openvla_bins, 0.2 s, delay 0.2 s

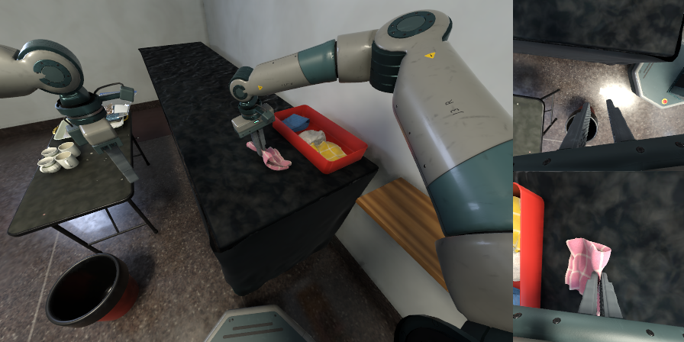R 19 -75 695, 19 61 77, -87 47 -15, 6. L -342 5 497, 0 69 72, 69 53 -50, 33. Base. Head -6 46. Camera 523, 0 -69 -72

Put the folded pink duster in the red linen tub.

134 115 118 129 131 125 14 128 128 128 128 128 128 66 128 128 128 128 128
